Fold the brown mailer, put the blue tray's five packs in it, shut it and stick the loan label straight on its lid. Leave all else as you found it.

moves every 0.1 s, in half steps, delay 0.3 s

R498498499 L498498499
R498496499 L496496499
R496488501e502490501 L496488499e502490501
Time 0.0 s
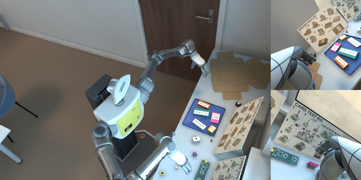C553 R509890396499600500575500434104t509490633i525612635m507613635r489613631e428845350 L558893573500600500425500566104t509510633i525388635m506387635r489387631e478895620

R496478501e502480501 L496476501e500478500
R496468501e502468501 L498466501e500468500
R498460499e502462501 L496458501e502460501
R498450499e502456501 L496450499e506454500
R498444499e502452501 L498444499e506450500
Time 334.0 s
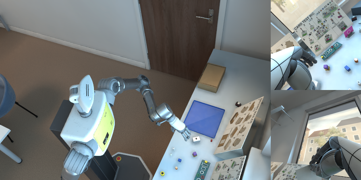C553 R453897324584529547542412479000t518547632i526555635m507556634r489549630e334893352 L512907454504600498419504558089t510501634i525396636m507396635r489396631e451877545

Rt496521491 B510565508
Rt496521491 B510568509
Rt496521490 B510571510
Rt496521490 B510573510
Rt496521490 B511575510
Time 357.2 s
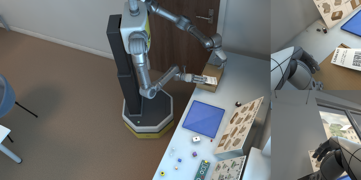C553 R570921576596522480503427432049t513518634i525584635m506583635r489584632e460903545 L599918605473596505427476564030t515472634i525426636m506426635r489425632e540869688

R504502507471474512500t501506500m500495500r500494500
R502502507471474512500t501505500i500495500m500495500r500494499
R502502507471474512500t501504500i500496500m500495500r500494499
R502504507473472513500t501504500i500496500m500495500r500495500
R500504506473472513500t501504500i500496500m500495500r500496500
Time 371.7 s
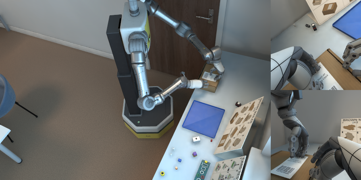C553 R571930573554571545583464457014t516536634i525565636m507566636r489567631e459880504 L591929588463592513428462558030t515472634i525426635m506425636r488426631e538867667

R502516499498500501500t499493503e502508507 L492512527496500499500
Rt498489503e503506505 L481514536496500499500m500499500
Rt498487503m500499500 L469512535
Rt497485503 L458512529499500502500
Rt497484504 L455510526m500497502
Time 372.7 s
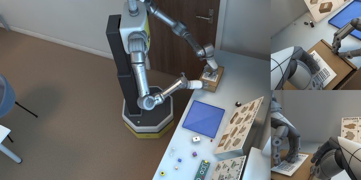C553 R570932574554571546583464458007t517542632i525565636m507565635r489567631e460880504 L579930597466593511427466559029t515472634i525427635m506428635r488426631e533876681

Rt496476504
Rt496475504 Lm500495503
Rt495474504 Lm500495503
Rt495473504 L494510505m500494503
Rt495472504 L489510495r499498500
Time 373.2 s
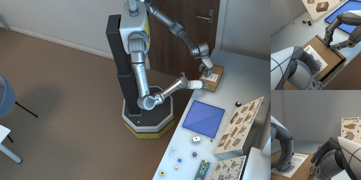C553 R570931573554571546583464458008t517541633i525565636m507565635r489567631e460880504 L572930601466594510427467559029t515472634i525427635m506428635r489426631e528881688

Rt495471504 L483510480
Rt495471504 L477510470m500493503
Rt495470503 L477508464m501491503r500497501
Rt495469503 L495508467m501490503
Rt495468503 L521508471i500498501m501489503
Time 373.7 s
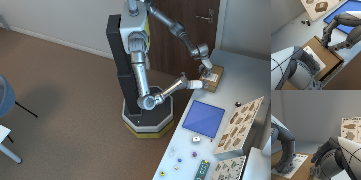C553 R571931573554571546583464457009t517540633i525565636m507565635r489567631e460880504 L570931598466593510427467559027t515472634i525427635m506430635r488427631e528881687

Rt494467503 L541506474m501488503
Rt494467502 L548506477r500495502
Rt494466502 L548506477m501487504
L550506479i500496501m501487504
Rt494467502 L548506479m500486504r500494501
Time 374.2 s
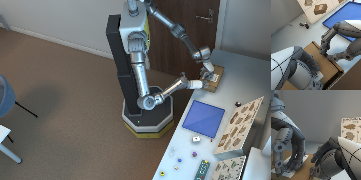C553 R571931573554571546583464457010t517539634i525565636m507565635r489567631e460880504 L574930590465593511427466559027t515472634i525428635m506430634r488428631e530879678

L548506479i501495501m500485504r500493501
Rt495468502 L541506495
L530508519m500485504
L524508538i500496500m500485503
Rt494468503 L520510545
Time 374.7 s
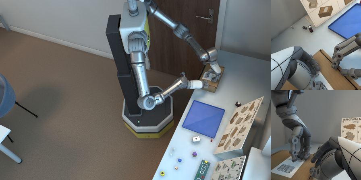C553 R571931573554571546583464457011t517538633i525565636m507565635r489567631e460880504 L586930584465593511427465559028t515472634i525427636m507428635r489426631e535871668

L515496536r500497501e511496528
L506476523t500502500i500501500
R494498498t494467504 L503446524499500496500t499505500i500498500m499487503r500496500
R491472495t494464503i500503500m500503500r500502500 L503420538495502488500t499508500i500495500m499494500r500496499
R471452492t494463501i500507500m500507500r500506500 L497414566492504483500t498510500i500492500m500500498r500494499
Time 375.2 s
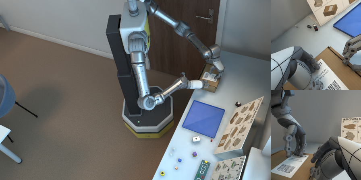C553 R571931573554571546583464457011t517538632i525565636m507565635r489567631e460880504 L591928592465593510427466559037t515472634i525423636m507416637r489421632e538869673

R446442484t495470497i500509500m500509500r500509500 L488424584492506483500t498511500i500490500m500500498r500492499
R431436478t501502498i500510500m500510500r500510500e467438449 L483434595492506483500t498511499i500490499m500497498r500490500
R428438475t503516499i500511500m500511500r500510500e465430448 L482442597492506483500t499508500i500491500m500495499r500492500
R429438473t502515500i500511500m500511500r500511500 L487460571495504488500t499505500
R433440474t501505500i500510500m500510500r500510500 L494484534
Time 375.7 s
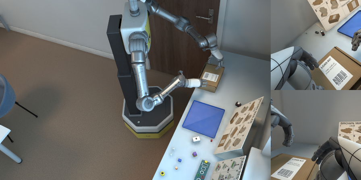C553 R564921570554572545583464457059t510498634i525573636m507573635r489574631e457874498 L591911605477597506425479563057t513485634i525413636m506411636r489412631e538871690

R451458482
R477482493
R494496500 L499498502
L499498504
hold
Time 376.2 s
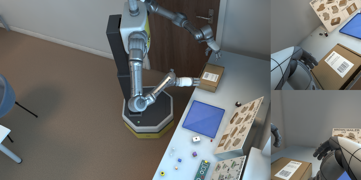C553 R549908563554571545583464457059t512514634i525588636m507588635r489589631e447856487 L589904616484599504425486565069t512492634i525406636m506407635r489406631e535873705

hold
hold
L497500503
hold
hold
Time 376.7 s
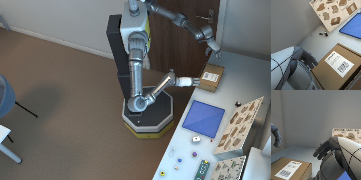C553 R549908564554571545583464457059t512514634i525588636m507588635r489589631e447856487 L589904616484599504425486565069t512492634i525406636m506407635r489406631e535872705

hold
R501510540t501504500i500498500m500497500r500498500 L506514466501496502500t500503500i500497500m500497500r500497500
R505524576t501508500i500494500m500494500r500494500 L514532429503490505500t499506500i500494500m500493500r500493500
R508532594t502510500i500491500m500491500r500491500 L519540408502488507500t499509500i500491500m500490500r500490500
R507532592t502511500i500489500m500490500r500489500e522590569 L518542409502488507500t498510500i500490500m500489500r500489500
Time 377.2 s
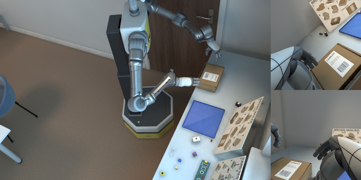C553 R549908564554572545583464457059t512514634i525588636m507588635r489589631e447856487 L589904616484599504425485565070t512492634i525406636m506407635r489406631e535873705

R504530595t502511500i500489500m500489500r500489500 L513546412501488504500t499508500i500492500m500492500r500492500
R505532595t501509500i500494500r500490500 L505552418501486504500
R512540589t501503500i500494500m500495500r500495500 L495562430501486504500m500498500
R516552580t500502499i500497499m500499499r500497500 L489572447501488504500
R522564567t501513496i499491497m500495498 L488572471
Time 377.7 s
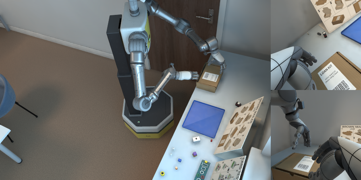C553 R551916588554571545583464457029t515529635i525574636m507574636r489574631e452877502 L594916593477597504420478557097t509506634i525392636m506392635r489392631e538871682

R525568555t500501500i500499500m500499500 L490558493
R520564533t500507498i499496499m500497500e507530548 L493534504
R512550510t501513495i499492498m500496499
R506528495t499498500i500501500m500501500 L493500502
R507512492t498490503i501505502m500502501 L491498504
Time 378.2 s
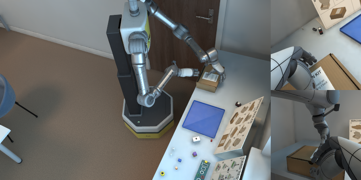C553 R557931605554571545583464458015t516537633i525567635m507569635r489570631e457892520 L592932584473596504418475551098t509506634i525392636m506391636r489391631e533873668

R510502493 L490500505
R510500495 L490500507t500501499e502500507
R510498495r499503501 L490500507e502500507
R508498494 L490500507i499504500m500502500e501500504
R507500496r499505501 Le499502502
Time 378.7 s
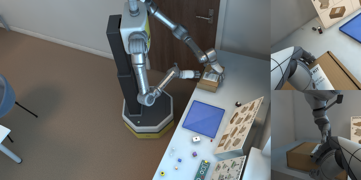C553 R559937605554571545583464458019t516533634i525568635m507569635r489567631e457894523 L591933585474597503417476551100t509506634i525389635m506390635r489391631e532875669

R503500497r499507501 L497498503i500506501m500503500
R493496504 L507496496i500507502m500505501
R481486507t500499500i500502500m500502500r499510502 L517486492i500508502
R473450500t499495500i500506500m500505500r499513501 L515454498501504498500m500504501
R467418486t499492500i500509500m500508500r500509500 L507424510499506496500i500501501m500500499
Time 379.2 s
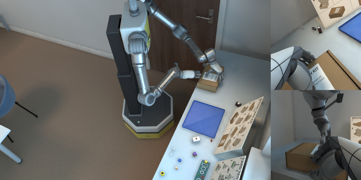C553 R560937604554572544583464457020t516532634i525568635m507569635r489566630e458894523 L590933585474597503417476551102t509507633i525388634m506389635r489390631e532875671

R464410460t498490500i500510500m500510500r501507499 L499414531498510493500i500497500m500498500
R460424436t498489500i500510500m500511500r501506500 L494422550497510495500m500498500
R461436420t498489500i500510500m500511500r500508500e466434417 L487434567499510496500i500498499
R461442413t499492500i500508500m500508500r500507500 L484440575499510496500
R459444411 L485444579499510496500e507496581
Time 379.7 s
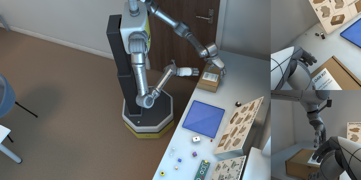C553 R552920597554572545583464457044t514521634i525581635m507581635r489582631e454886511 L592917589478598503420480556099t509507633i525393636m506391636r489391631e536872677

R461448418 L485444579499510496500
R473466448 L485444579499510498500
R489486482 L485448573499510498500
R498496499 L490468549
L496486522500504500500
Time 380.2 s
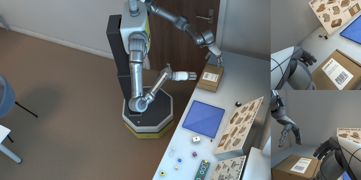C553 R543908577554572545583464458059t512513634i525588635m507589635r489589631e446869495 L589903606484599504423485562099t509507633i525391635m506391636r489391631e537872694

hold
hold
hold
hold
hold
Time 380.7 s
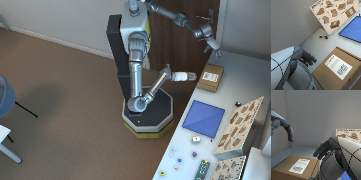C553 R543907576554571545583464457059t512513634i525588635m507589635r489589631e445866492 L588898614485599504426486566099t509507633i525391635m506391636r489391631e537871703

L499498504
hold
hold
hold
hold
